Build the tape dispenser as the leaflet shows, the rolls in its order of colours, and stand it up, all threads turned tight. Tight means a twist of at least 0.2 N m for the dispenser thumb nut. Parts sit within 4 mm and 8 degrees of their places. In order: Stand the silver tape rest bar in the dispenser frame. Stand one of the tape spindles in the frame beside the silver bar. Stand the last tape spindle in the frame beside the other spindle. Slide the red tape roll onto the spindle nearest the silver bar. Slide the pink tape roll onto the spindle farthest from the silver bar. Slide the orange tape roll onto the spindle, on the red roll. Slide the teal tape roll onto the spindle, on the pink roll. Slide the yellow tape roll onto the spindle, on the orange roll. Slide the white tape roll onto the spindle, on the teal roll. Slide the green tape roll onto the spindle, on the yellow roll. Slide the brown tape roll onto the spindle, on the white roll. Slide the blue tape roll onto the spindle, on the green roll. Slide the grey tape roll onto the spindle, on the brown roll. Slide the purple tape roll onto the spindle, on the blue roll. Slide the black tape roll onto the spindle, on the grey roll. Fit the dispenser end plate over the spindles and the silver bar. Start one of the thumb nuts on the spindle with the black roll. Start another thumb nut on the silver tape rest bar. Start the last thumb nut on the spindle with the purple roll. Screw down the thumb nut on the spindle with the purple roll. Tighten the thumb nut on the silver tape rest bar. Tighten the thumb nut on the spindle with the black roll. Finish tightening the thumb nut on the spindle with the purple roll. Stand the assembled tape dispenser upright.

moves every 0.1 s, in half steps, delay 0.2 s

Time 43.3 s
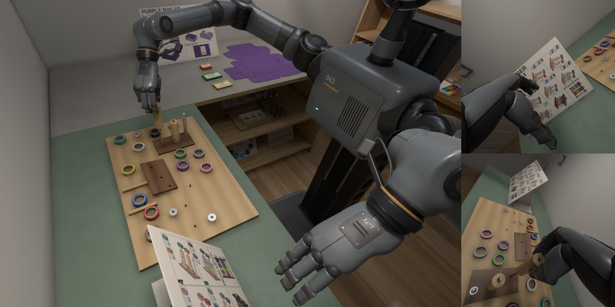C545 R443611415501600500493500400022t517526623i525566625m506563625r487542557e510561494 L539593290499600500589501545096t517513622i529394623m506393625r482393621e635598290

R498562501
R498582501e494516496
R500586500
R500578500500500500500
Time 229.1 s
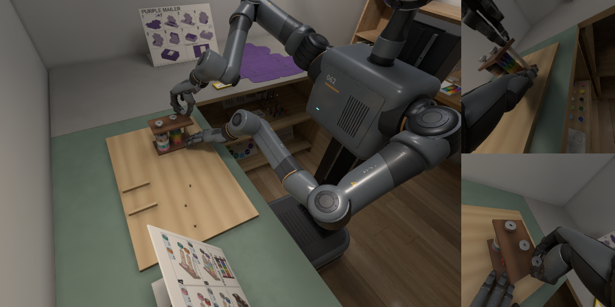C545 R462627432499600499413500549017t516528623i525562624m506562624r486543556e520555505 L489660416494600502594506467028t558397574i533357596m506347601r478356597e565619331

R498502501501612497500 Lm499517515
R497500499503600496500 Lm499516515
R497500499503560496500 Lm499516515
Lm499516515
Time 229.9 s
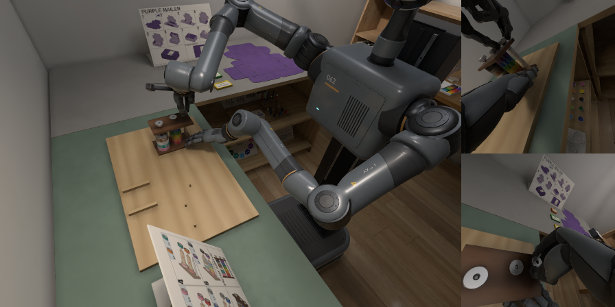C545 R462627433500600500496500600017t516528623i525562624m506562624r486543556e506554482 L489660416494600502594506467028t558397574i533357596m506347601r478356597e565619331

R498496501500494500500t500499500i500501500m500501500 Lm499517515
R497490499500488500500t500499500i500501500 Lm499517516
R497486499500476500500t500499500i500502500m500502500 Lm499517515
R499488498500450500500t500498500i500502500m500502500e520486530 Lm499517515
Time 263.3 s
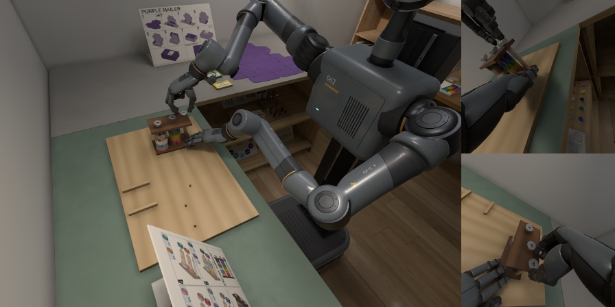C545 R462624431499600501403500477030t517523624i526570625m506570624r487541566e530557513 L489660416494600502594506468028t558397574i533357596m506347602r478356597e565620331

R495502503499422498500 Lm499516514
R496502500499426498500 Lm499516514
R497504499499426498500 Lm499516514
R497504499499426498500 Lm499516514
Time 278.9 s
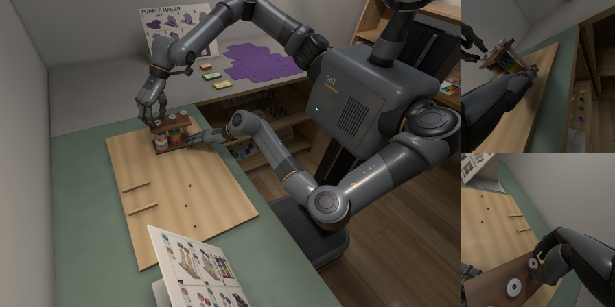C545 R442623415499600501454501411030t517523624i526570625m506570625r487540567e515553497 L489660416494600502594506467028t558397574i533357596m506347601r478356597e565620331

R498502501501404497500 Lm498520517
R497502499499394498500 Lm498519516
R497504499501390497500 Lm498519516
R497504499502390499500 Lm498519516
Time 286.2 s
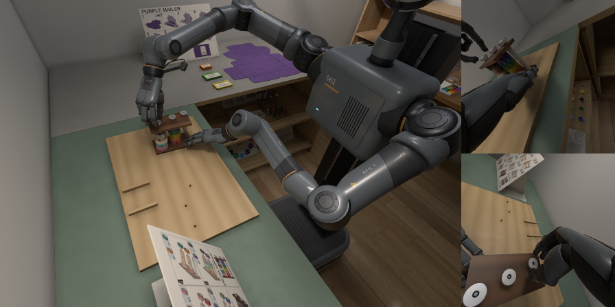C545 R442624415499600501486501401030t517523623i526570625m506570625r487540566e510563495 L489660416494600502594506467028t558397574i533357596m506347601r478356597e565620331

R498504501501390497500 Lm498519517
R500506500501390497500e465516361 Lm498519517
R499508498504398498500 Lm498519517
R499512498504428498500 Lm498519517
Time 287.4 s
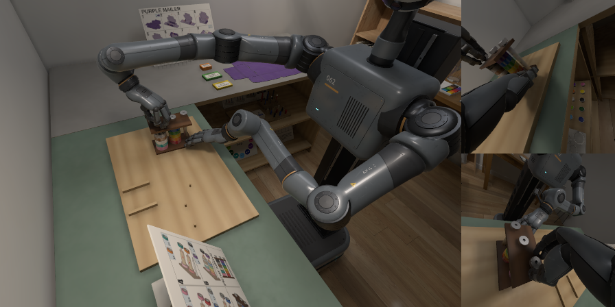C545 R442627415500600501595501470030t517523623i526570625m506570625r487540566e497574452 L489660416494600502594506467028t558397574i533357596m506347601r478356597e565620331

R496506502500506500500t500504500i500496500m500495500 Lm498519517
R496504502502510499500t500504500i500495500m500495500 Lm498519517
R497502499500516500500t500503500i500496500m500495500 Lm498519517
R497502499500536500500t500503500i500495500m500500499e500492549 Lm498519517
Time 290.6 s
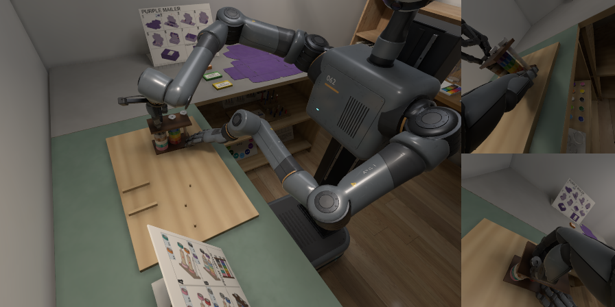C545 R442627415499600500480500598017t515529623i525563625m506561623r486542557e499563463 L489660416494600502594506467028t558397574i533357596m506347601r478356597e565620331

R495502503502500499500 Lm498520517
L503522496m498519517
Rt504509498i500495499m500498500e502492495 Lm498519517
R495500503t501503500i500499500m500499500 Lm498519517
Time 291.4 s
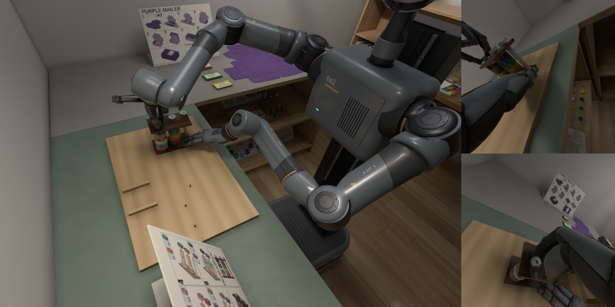C545 R442627415498600500486500599019t515527624i525564625m506562624r486543556e499561461 L489660416494600502594506467028t558397574i533357596m506347601r478356597e565620331

R497492499499426498500t501497500i500505500m500506500r500499502e514482560 Lm498519516
R498496501500408500500r500499505e519490580 Lm498519516
R498500501500396500500t501498500m500504500r500499505 Lm498519517
R500504500499392498500r500499505 Lm498519517
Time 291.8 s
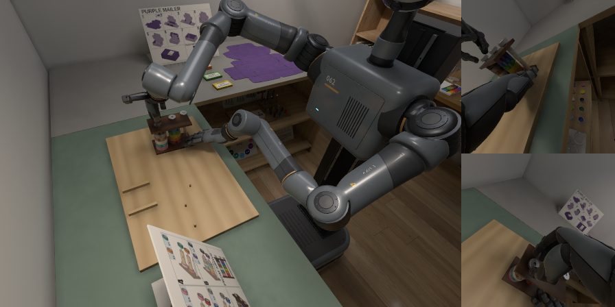C545 R441624415499600500451500587024t515526624i525567625m506565624r486543557e502556469 L489660416494600502594506467028t558397574i533357596m506348602r478356597e565620331

R500504500499390498500r500499505 Lm498519517
R498502501500390500500r500499504 Lm498519517
R498502501500392500500r500499503e540502567 Lm498519517
R497502499497400499500 Lm498519517
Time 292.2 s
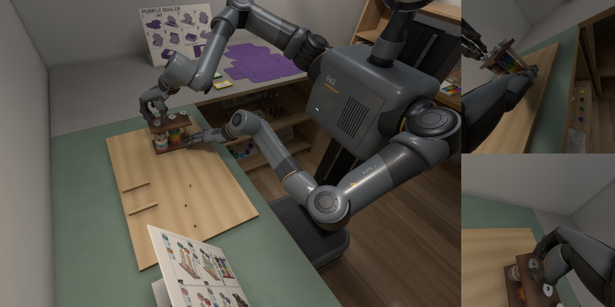C545 R442624415500600500403500525029t516524624i526570625m506569624r487541563e508557488 L489660416494600502594506467028t558397574i533357596m506347601r478356597e565620331

R496502500497408499500r500500501 Lm498519517
R495502503499414498500r500500501 Lm498519516
R495502503499422498500 Lm498519517
R496502502497428499500 Lm498519516
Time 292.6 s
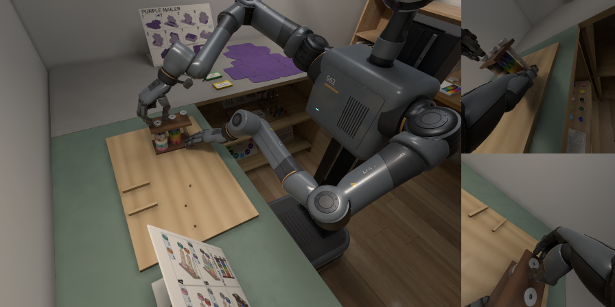C545 R442624415500600501413500451029t516524624i526570625m506569624r487540566e515557499 L489660416494600502594506467028t558397574i533357596m506347601r478356597e565620331

R496500500499426498500 Lm498518516
R496500500502422499500e473532478 Lm498518516
R496502497499416498500 Lm498518516
R498504501499406498500 Lm498518516
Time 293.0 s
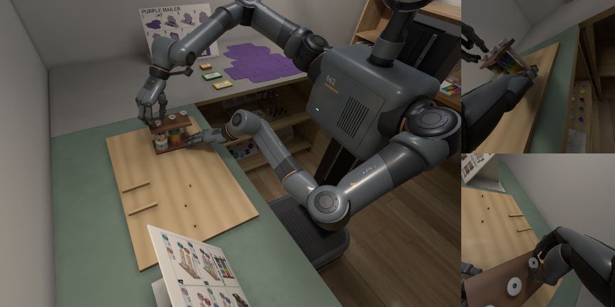C545 R442624415500600501454501411030t516524624i526570625m506569624r487540567e514558498 L489660416494600502594506467028t558397574i533357596m506347602r478356597e565620331

R499502498499396498500 Lm498518516
R499502498501392497500 Lm498518516
R497504499503390496500 Lm498518516
R498506501504390498500e463520362 Lm498518516
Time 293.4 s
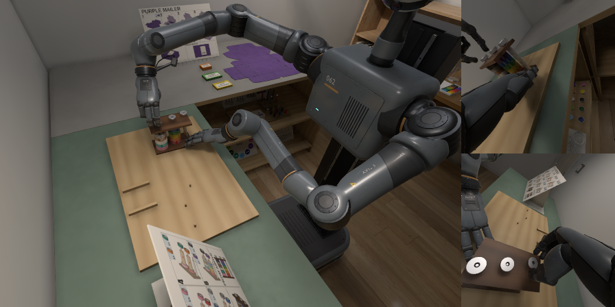C545 R442624415499600501522501403030t516524624i526570625m506569624r487540567e505567488 L489660416494600502594506467028t558397574i533357596m506347602r478356597e565620331

R500508500502396499500 Lm498518516
R500512500504424498500 Lm498518516
R501520502504454498500 Lm498518516
R499514503504478498500 Lm498518516
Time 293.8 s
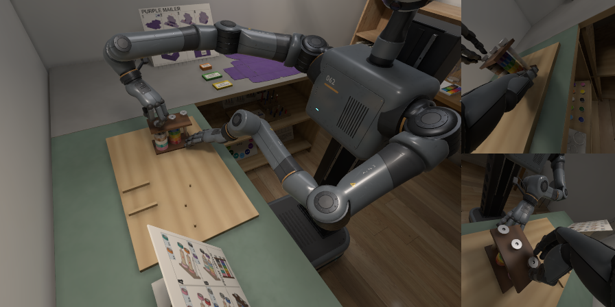C545 R441624415499600499586501450030t516524624i526570625m506569624r487540567e497572461 L489660416494600502594506467028t558397574i533357596m506347602r478356597e565620331

Lm498518516
Lm498518516
Lm498518516
Rt500503500i500497500m500498501 Lm498518516
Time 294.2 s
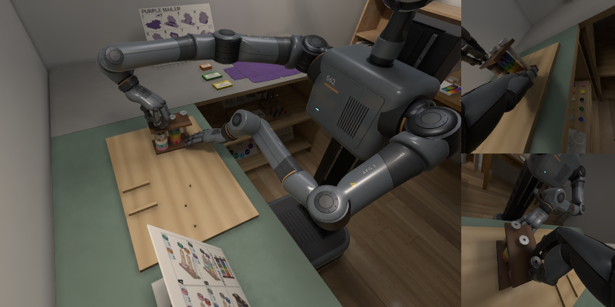C545 R442627415500600501595500469030t516524624i526570625m506569624r487540567e497575451 L489660416494600502594506467028t558397574i533357596m506347601r478356597e565620331

R498504501500502500500t500505500i499494500m500496501 Lm498518516
R498506501500504500500t500505500m500495500 Lm498518516
R496504502500508500500t500505500i499494500m500494500 Lm498518516
R497502499500516500500t500499500i499494500m500494500 Lm498518516
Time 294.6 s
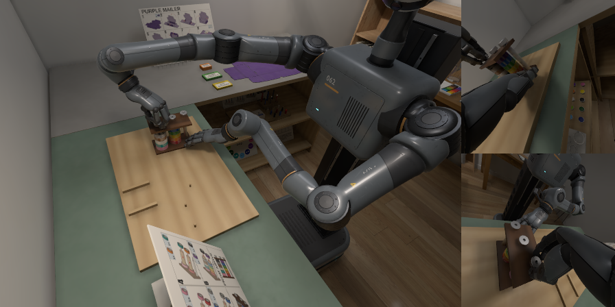C545 R442627415500600501595501468023t516527624i525566625m506567625r487540567e497575452 L489660416494600502594506467028t558397574i533357596m506347601r478356597e565620331

R497502499500536500500t501500500i500498500m500499500e500492549 Lm498518516
R496502502500556500500t501506499i500497499m500499499r500500499 Lm498518516
R496504502498574501500t501512497i500495498m500498498r500500497 Lm498518516
R496504500498586501500t501514496i499492497m500494497e520480608 Lm498517516
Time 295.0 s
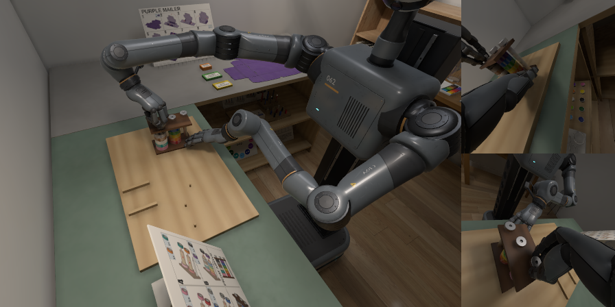C545 R442627415499600502586501450020t517527624i525564626m506563625r487540567e497574458 L489660416494600502594506467028t558397574i533357596m506347601r478356597e565620331

R497502499498596501500r500500497 Lm498517516
R497502499498598501500t501511497r500500497 Lm498518516
R496502500497596499500r500500497e543468586 Lm498518516
R496502500497588499500r500500497 Lm498518516
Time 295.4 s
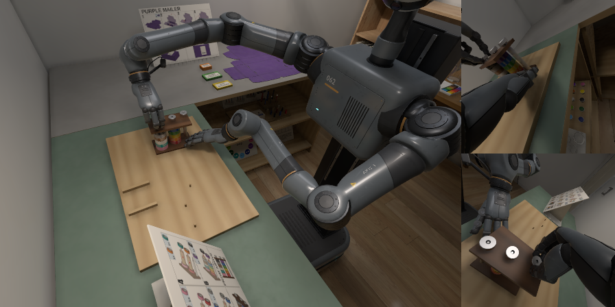C545 R442627415499600502537503407017t516530623i525563625m506562624r487540563e502570480 L489660416494600502594506467028t558397574i533357596m506347601r478356597e565620331

R496502500498578501500 Lm498518516
R496502500498568501500t502512497r500501497 Lm498518516
R496502500498564501500 Lm498518516
R496502500498560501500 Lm498518516
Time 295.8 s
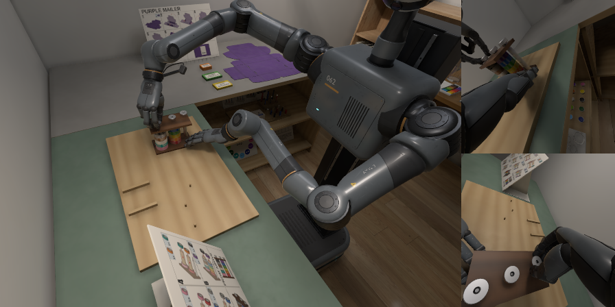C545 R442627415500600502475502403017t516529623i525563625m506562624r487540560e510564495 L489660416494600502594506467028t558397574i533357596m506347601r478356597e565620331

R496502500500560500500r500501498 Lm498518516
R496502500500562500500e507490505 Lm498518516
R496502500498566501500 Lm498518516
R496502500498572501500 Lm498518516
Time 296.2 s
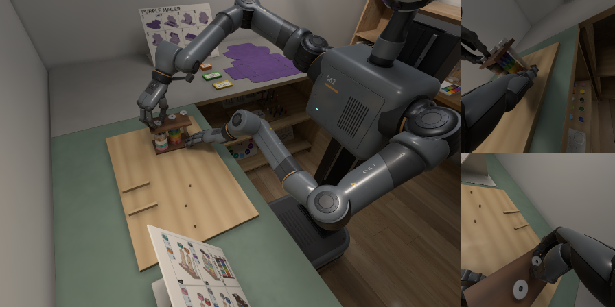C545 R442627415500600501434501425017t517529623i525563625m506562624r487542557e514561500 L489660416494600502594506467028t558397574i533357596m506347601r478356597e565620331

R496502500500580500500 Lm498518516
R496502500500588500500 Lm498518516
R496502500500598500500e468502453 Lm498518516
R496502500500604500500 Lm498518516
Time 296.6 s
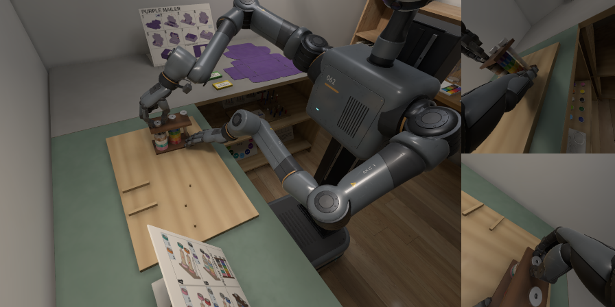C545 R442627415500600501404501472017t517529623i525563625m506562624r487542556e514561499 L489660416494600502594506467028t558397574i533357596m506347601r478356597e565620331

R496502500500608500500e458500420 Lm498518516
R496502500500610500500 Lm498518515
R496502500502606499500 Lm498518515
R496502502502602499500e471512410 Lm498518515
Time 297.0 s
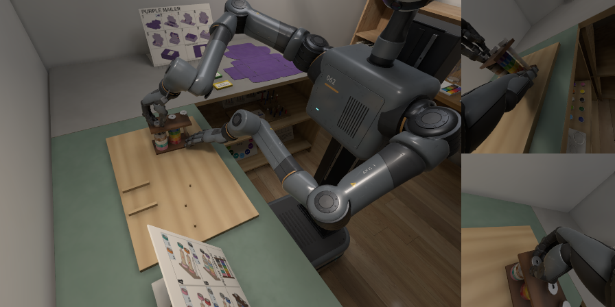C545 R442627415500600499413500549017t516529623i525563625m506562624r487542556e506561486 L489660416494600502594506467028t558397574i533357596m506347601r478356597e565620331

R496502502502600499500 Lm498518516
R498502501501592497500e488498417 Lm498519517
R498502501501558497500 Lm498519517
Lm498519517
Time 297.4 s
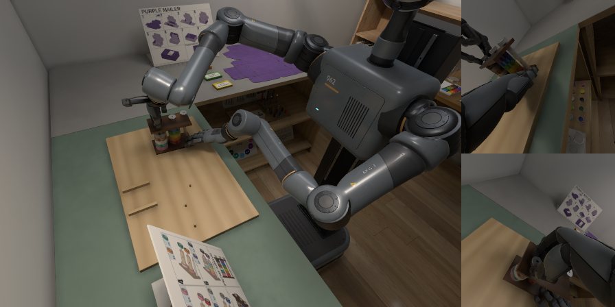C545 R441627415499600500471500596017t516529623i525563624m506562624r487542556e500564468 L489660416494600502594506467028t558397574i533357596m506347601r478356597e565620331

R498502501499504498500 Lm498519517
Rt503509498i500496499m500498500r500501500 Lm498519518
Rt502507498i500497499 Lm498520518
R498500501502498499500t500502500i500499500m500499500r500501500e503490496 Lm498519517
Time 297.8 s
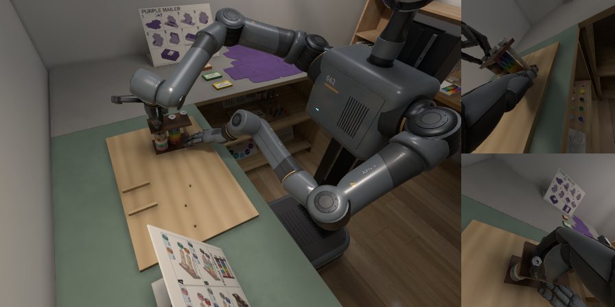C545 R441627415499600500488500599017t516529623i525563625m506562624r487542556e499563461 L489660416494600502594506467028t558397574i533357596m506347601r478356597e565620331

R496498502500494500500t500499500i500500499m500500499r500499500e504482498 Lm498519517
R497492499500488500500t500499500i500501500m500501499e506478504 Lm498519517
R498486501500478500500t500499500i500502500m500502500e507476514 Lm498519517
R498486501500452500500t500498500i500503500m500502500 Lm498519517
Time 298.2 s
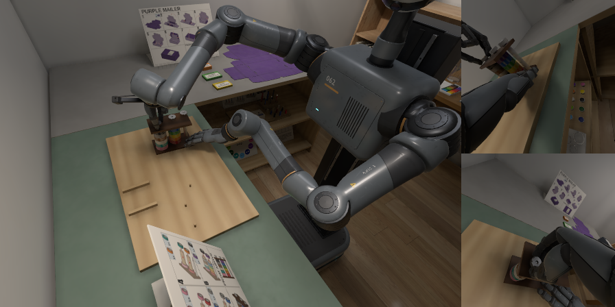C545 R441627415499600500484500599020t516527624i525564624m506563624r486543556e499561461 L489660416494600502594506467028t558397574i533357596m506347602r478356597e565620331

R496492502499428498500t500496500i501505500m500505500r500499502 Lm498519516
R498498501499408498500m500505500r500499505 Lm498519516
R497502499500396500500i500503500r500499507 Lm498519516
R498502501500392500500 Lm498519516
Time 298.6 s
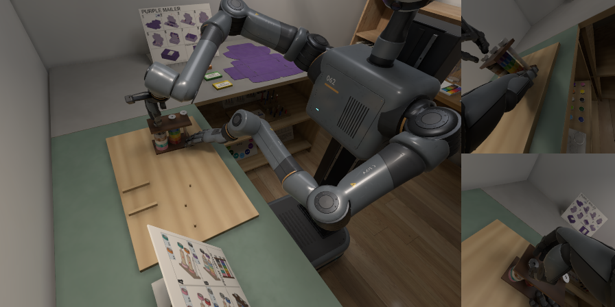C545 R441624415500600500445500583026t516524624i525568624m506567624r487541557e501557469 L489660416494600502594506467028t558397574i533357596m506347602r478356597e565620331

R498502501498392501500t501500500m500501500r500500505 Lm498518516
R499502498497392499500 Lm498518516
R499502498499392498500e540500567 Lm498518516
R497502499498398501500r500500501 Lm498518517
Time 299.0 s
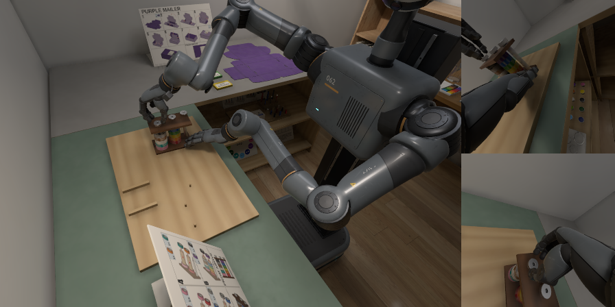C545 R442624415500600501401500516030t516523624i526570624m506570624r487541565e508557488 L489660416494600502594506467028t558397574i533357596m506347601r478356597e565620331

R496502502497406499500 Lm498518517
R496502502499414498500 Lm498519517
R494500501497422499500 Lm498518516
R494502501499428498500 Lm498517516
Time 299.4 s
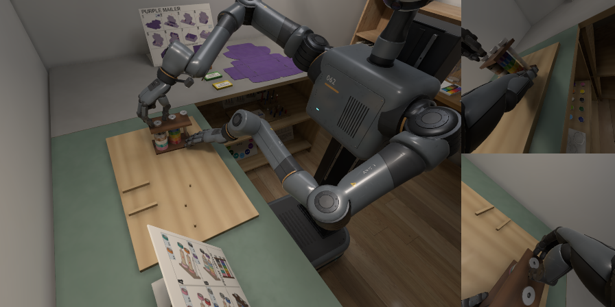C545 R442624415500600502417501444030t517523624i526570624m506570624r487541566e515557499 L489660416494600502594506467028t558397574i533357596m506347601r478356597e565620331

R496502500499426498500 Lm498518516
R497502499499422498500e474534479 Lm498518516
R497500499499418498500 Lm498517515
R496502502499408498500 Lm498517515
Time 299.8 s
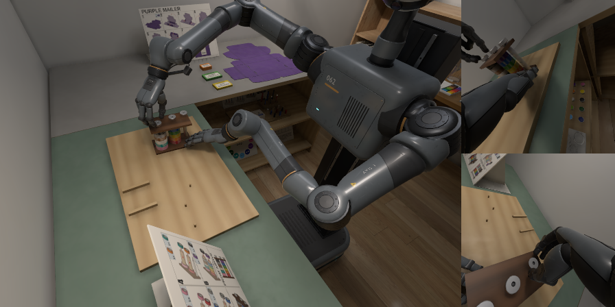C545 R442624415500600501460501408030t517523624i526570624m506570624r487541566e514558498 L489660416494600502594506467028t558397574i533357596m506347601r478356597e565620331

R497502499499396498500 Lm498518516
R499504498501392497500 Lm498518516
R497504499502392499500 Lm498518516
R498504501502390499500e463520367 Lm498518516
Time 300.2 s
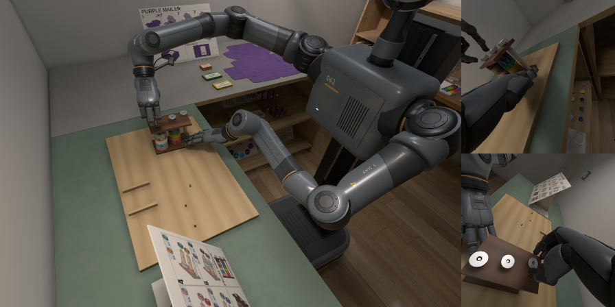C545 R442624415499600501531501405030t517523624i526570624m506570624r487541566e505567488 L489660416494600502594506467028t558397574i533357596m506347601r478356597e565620331

R500506500504394498500 Lm498518516
R500512500504420498500 Lm498518516
R500520500504452498500 Lm498518516
R499516503504476498500 Lm498518516
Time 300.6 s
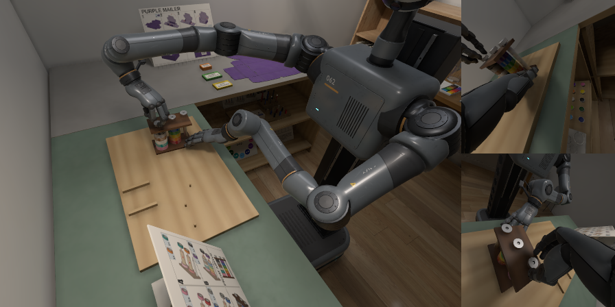C545 R442625415499600500589501455030t517523624i526570624m506570624r487541566e498572462 L489660416494600502594506467028t558397574i533357596m506347601r478356597e565620331

Lm498518516
Lm498518515
Lm498518515
Lm498518516
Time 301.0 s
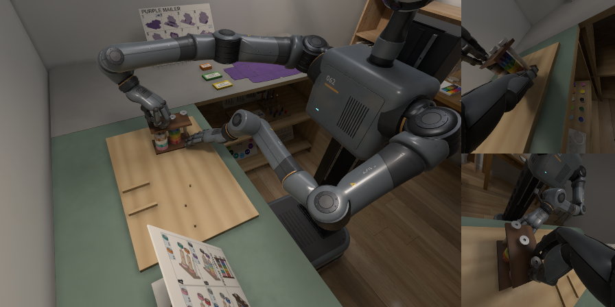C545 R442627415500600501595500470030t517523624i526570624m506570624r487541566e497575452 L489660416494600502594506467028t558397574i533357596m506347601r478356597e565620331

Lm498519516
Rt500506500i500496500m500496500 Lm498519517
R496504500500502500500 Lm498519517
R496504500500506500500i500496500m500496500 Lm498519517
R498504501500510500500t500499500i500496500m500495500 Lm498519517
R498502501500522500500i500496500 Lm498519517
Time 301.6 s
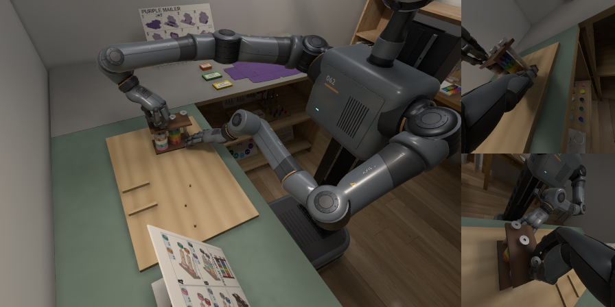C545 R442627416500600501595501469024t517527624i525567625m506567624r487541566e497575451 L489660416494600502594506467028t558397574i533357596m506347601r478356597e565620331

R498502501500544500500i500501500m500495500e499490561 Lm498519517
R498502501498564501500t500504499i500499499m500499499 Lm498519517
R496502502498580501500t501510498i500496499m500498499r500500498 Lm498519517
R496502502498592501500t501514497i499493499m500497498r500500497e524478611 Lm498519517
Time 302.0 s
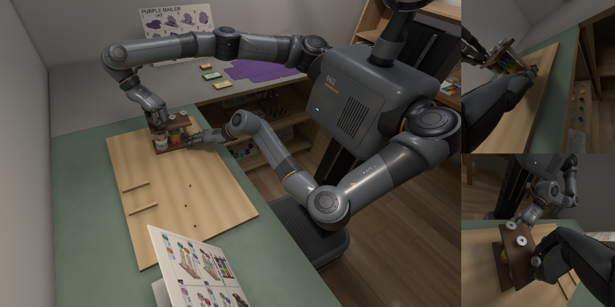C545 R442627415499600502587501451021t517526624i525565625m506563625r487541566e497574459 L489660416494600502594506467028t558397574i533357596m506347601r478356597e565620331

R498502501497598499500i499493498m500496498 Lm498519517
R500502500497598499500t502512497i499492498m500495498r500500497 Lm498519517
R499502498497592499500r500500497e544466579 Lm498519517
R499502498498584501500t503512497 Lm498519517
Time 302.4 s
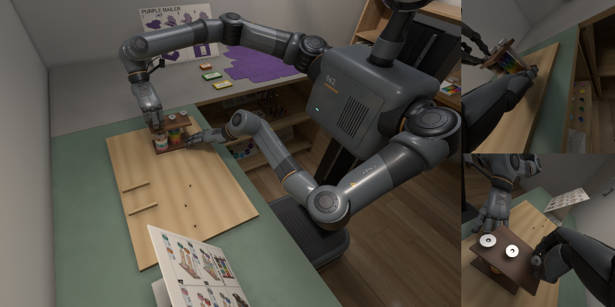C545 R442628415499600502539502408017t516530623i525565625m506562624r487541564e502570482 L489660416494600502594506467028t558397574i533357596m506347601r478356597e565620331

R497502499498574501500r500500497 Lm498519517
R497502499498566501500 Lm498518517
R497502499498562501500 Lm498519517
R497502499500560500500t503513497r500501498 Lm498519517
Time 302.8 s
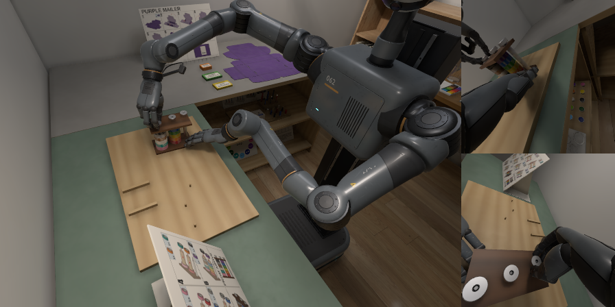C545 R442627415500600502476501403016t515530623i525564625m506561623r487541560e511563496 L489660416494600502594506467028t558397574i533357596m506347601r478356597e565620331

R497502499500560500500 Lm498517516
R497502499498564501500 Lm498517516
R496502497499568503500t504513497r500501499 Lm498517515
R496502497501574502500e492496488 Lm498517515
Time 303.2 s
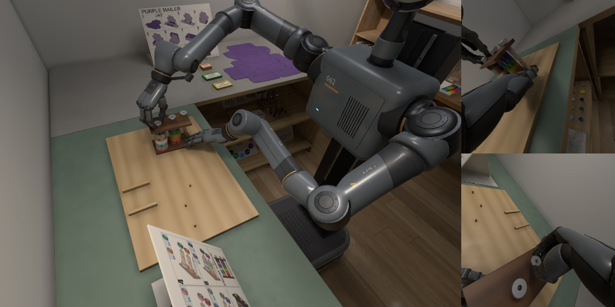C545 R442627415501600501435501424016t516530623i525564625m506561623r487542558e515561500 L489660416494600502594506467028t558397574i533357596m506347602r478356597e565620331

R496502497500582500500 Lm498517515
R496502497500592500500 Lm498518515
R495502498501602502500 Lm498518516
R495502498503606501500e458502429 Lm498518516
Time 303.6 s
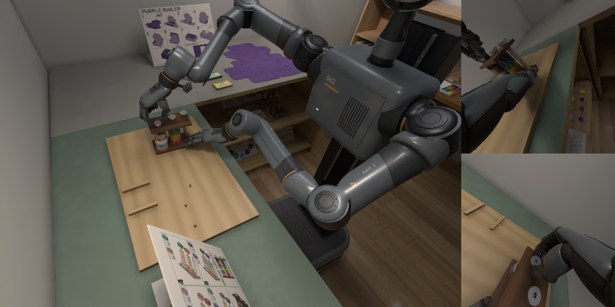C545 R442627415501600500405501470016t516530624i525564625m506561623r486542557e513560498 L489660416494600502594506467028t558397574i533357596m506347601r478356597e565620331

R495502498502608499500 Lm498518516
R495502498502610499500t504514496m500497499e461504408 Lm498518516
R493502499503606501500 Lm498518516
R493502499503602501500 Lm498518516
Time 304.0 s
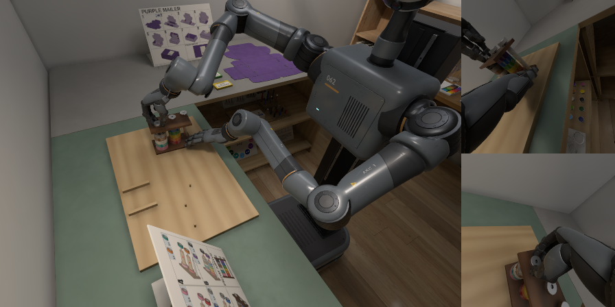C545 R442627415500600499411501546016t516529624i525564625m506561623r486543557e505561485 L489660416494600502594506467028t558397574i533357596m506347601r478356597e565620331

R494502501502600499500e481510411 Lm498518516
R494502501504580498500e491496424 Lm498518516
R496502500504540498500 Lm498518517
R495502503502512499500 Lm498518517
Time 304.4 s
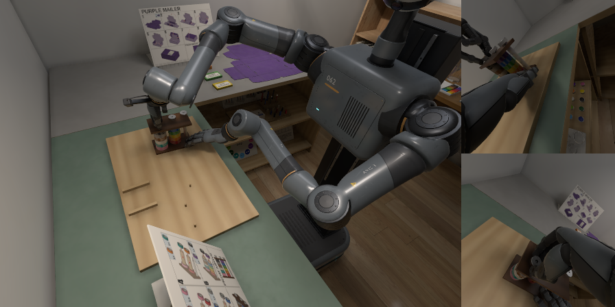C545 R442627415499600499470501595017t516529624i525564625m506561624r486543557e499563466 L489660416494600502594506467028t558397574i533357596m506347601r478356597e565620331

Lm498519517
Lm498519517
Rt502507499i500496499m500498500 Lm498518516
R495500503500498500500t500501500i500499500m500499500e502490499 Lm498519516
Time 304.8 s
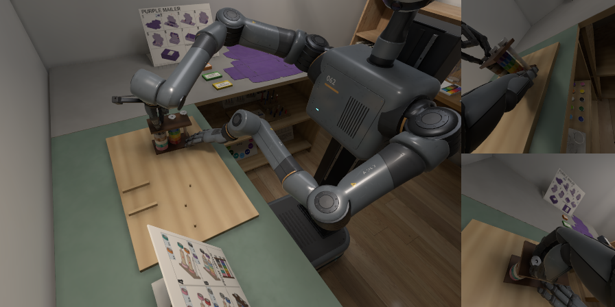C545 R442627415499600500488500599016t516530624i525564625m506561624r486543557e499563461 L489660416494600502594506467028t558397574i533357596m506347601r478356597e565620331

R495496503500492500500t500499500i500501500m500501500e504478500 Lm498519516
R494490501500484500500t500499500i500502500m500502500e507474505 Lm498519516
R494486501499468498500t501499500i500503500m500503500 Lm498518516
R496488500501442497500t501499500i500503500m500503500 Lm498518516
